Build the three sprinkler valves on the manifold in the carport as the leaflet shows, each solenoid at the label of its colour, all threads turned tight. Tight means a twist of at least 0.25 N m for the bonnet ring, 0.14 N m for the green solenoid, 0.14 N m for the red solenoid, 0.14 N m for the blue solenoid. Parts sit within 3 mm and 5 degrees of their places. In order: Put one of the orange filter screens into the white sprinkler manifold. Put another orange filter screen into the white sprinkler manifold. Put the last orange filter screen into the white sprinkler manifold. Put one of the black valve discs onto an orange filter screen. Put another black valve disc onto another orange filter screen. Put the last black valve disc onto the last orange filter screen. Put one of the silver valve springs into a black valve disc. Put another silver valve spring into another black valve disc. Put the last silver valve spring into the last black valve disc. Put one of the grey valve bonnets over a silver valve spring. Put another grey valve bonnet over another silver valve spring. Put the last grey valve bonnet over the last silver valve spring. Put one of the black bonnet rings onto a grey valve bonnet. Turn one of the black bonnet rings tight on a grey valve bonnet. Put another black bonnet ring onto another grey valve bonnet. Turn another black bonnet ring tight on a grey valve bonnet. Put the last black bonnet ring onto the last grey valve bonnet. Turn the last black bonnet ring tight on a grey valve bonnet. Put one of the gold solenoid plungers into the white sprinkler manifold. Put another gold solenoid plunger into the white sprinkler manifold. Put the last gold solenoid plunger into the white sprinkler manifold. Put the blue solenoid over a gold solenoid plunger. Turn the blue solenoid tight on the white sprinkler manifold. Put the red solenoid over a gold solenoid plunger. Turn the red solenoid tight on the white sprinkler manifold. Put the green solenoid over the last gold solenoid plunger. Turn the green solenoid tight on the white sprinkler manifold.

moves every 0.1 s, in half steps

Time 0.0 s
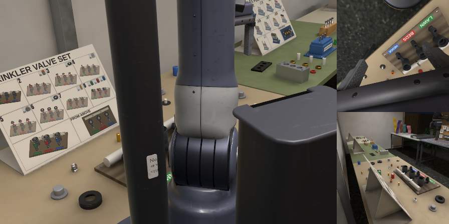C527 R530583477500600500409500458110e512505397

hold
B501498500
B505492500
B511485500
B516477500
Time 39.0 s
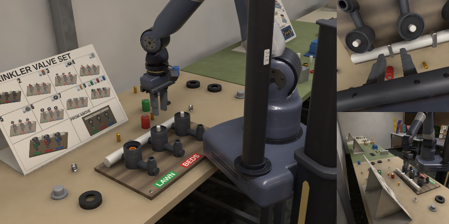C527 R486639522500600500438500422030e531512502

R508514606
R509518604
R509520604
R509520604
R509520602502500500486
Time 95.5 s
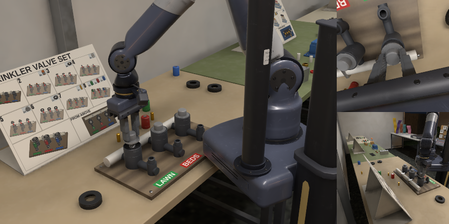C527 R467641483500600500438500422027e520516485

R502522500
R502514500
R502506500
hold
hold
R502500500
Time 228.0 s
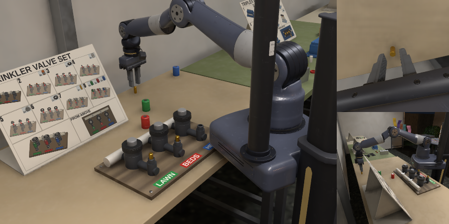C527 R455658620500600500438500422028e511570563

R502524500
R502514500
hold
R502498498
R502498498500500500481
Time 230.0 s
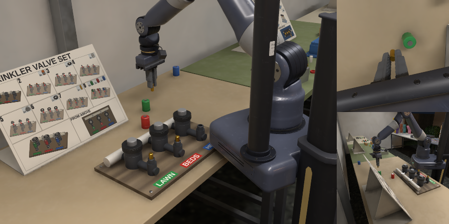C527 R477644584500600500438500422011e525529541

R553476407
R553476407
R552474409
R552474409
R552476409
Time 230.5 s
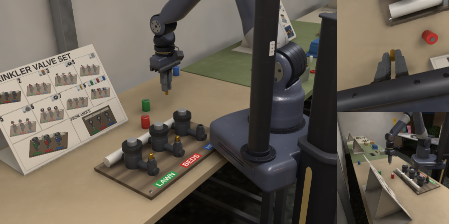C527 R492638559500600500438500422011e537515525

R552478409
R552478411
R555482408
R553490407
R553498407
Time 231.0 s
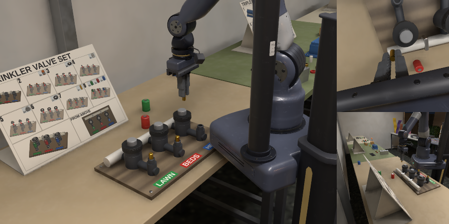C527 R506633534500600501438500422011e552507510

R552506409
R545524423
R533540441
R518542466498498500500
R508530487
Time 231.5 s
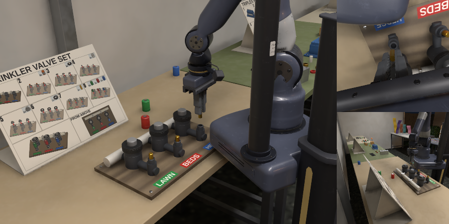C527 R517640516500600500438501421011e554506505

R502514498
hold
hold
hold
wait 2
R500502504
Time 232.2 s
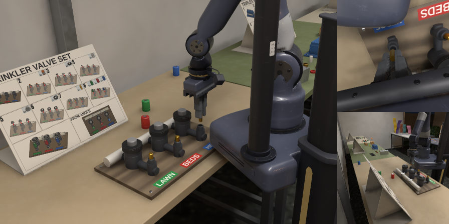C527 R517642516500600500438500421011e552507505

hold
hold
hold
R502508498
R500518498
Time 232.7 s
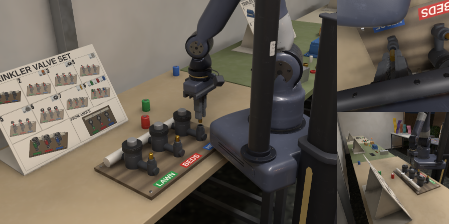C527 R517644516500600500438500421011e550507506

R500518498
R502514500
R502508500
hold
hold
hold
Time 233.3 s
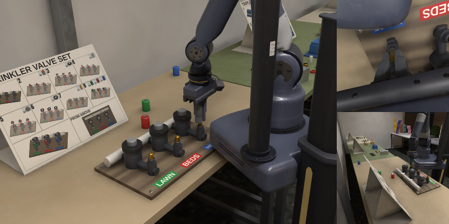C527 R517646516500600500438500421011e546508507

R500508500
R500516500500500500508
R502514502
hold
hold
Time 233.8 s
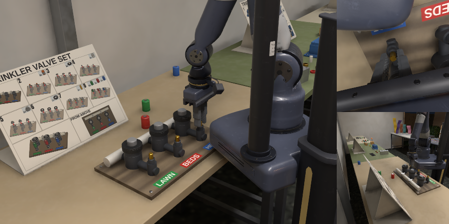C527 R517649516500600500438500421019e542510509

R500494500
R500476500
R502456504
R501444528
R498446558500500500527
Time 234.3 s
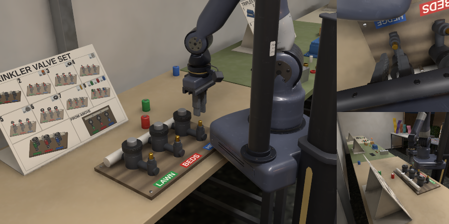C527 R517639520500600500438500421019e553507506

R492466586
R493490602
R492502612
R492506612
R492508610
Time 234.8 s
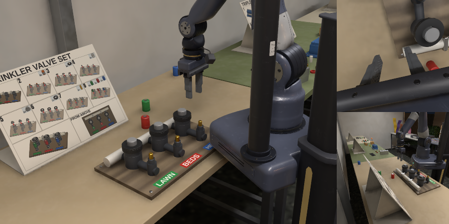C527 R513637548500600499438499421046e551508516

R490508610
R490510610
R492510612502500500500
R492510612506500505500
R488510611509500509500
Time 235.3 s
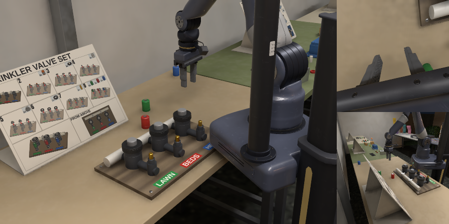C527 R509639577498600501438499421046e545515533

R487510613513500511500
R487508613515500514500
R488508609512500515500
R485508613512500515500
R488508611511500513500
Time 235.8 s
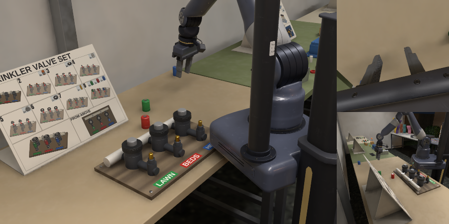C527 R505642608485598511438499421046e543523548

R488508607509500509500
R488508607507502507500
R490508610507502507500
R490506608507500507500
R490506606505500507500
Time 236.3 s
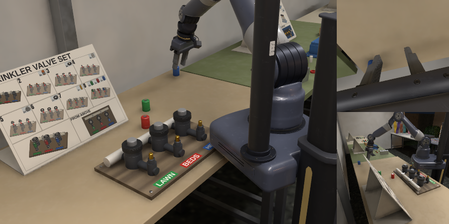C527 R501644638478596517438500421046e542537564

R488506607505500507500
R488508605506500505473
R489508601506500505500
R492510594506500505500
R495518562506500505509
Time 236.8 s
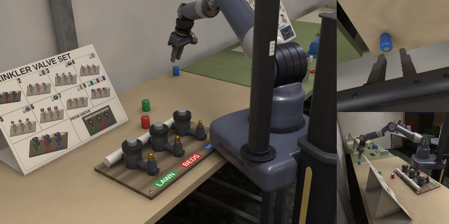C527 R497647666474595520438500421025e541561579

R496522532
R499514512
hold
hold
hold
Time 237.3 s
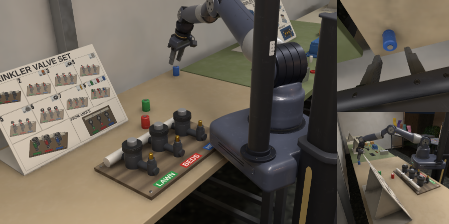C527 R497650668473594521438500421047e541568581

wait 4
R502496498
hold
hold
hold
R502514498
R504528498
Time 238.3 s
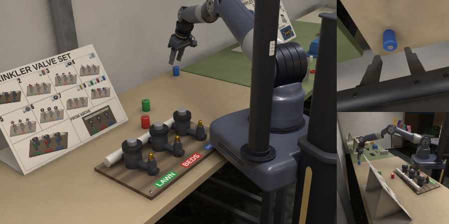C527 R497651668473594521438500421047e541568581

R504534500
R502532500
R502528498
R502520498
R502508498
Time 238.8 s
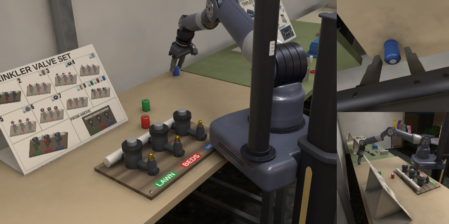C527 R497659669473594521438500421047e541572583

R500502498
hold
R500498498500500500475
hold
hold
